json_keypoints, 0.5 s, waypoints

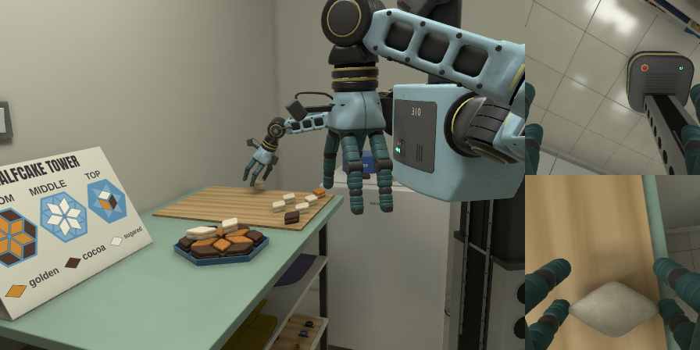R 403 -701 65, 39 -29 -88, -59 -80 0, 61, tips 19 -39 131, 19 38 131, -19 45 131, -19 -43 131. L 360 336 271, 0 0 -100, 0 -100 0, 112, tips 19 66 131, 19 -66 131, -19 -66 131, -19 66 131. Base. Camera 545 885 419, -11 -97 -21, -99 12 -4
{"right": {"points": [356.5, -667.1, 170.1, 427.0, -669.0, 64.9, 379.0, -734.0, 64.9], "thumb": [18.6, -38.7, 131.1], "index": [18.6, 38.2, 131.3], "middle": [-18.6, 45.4, 131.4], "ring": [-18.6, -43.4, 131.3]}, "left": {"points": [360.0, 335.7, 390.7, 359.9, 270.1, 270.6, 359.7, 401.8, 270.8], "thumb": [18.6, 66.1, 131.0], "index": [18.6, -66.1, 131.0], "middle": [-18.6, -66.1, 131.0], "ring": [-18.6, 66.1, 131.0]}, "base": [0.0, 0.0, 0.000]}

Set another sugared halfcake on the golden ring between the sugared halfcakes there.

{"right": {"points": [356.4, -667.2, 177.6, 429.4, -664.8, 72.5, 377.1, -737.3, 72.5], "thumb": [18.6, -42.9, 131.1], "index": [18.6, 42.9, 131.3], "middle": [-18.6, 39.9, 130.3], "ring": [-18.6, -41.7, 131.2]}, "left": {"points": [359.9, 336.3, 390.6, 359.8, 270.6, 270.6, 359.7, 402.3, 270.6]}, "base": [-0.1, 0.1, 0.000]}
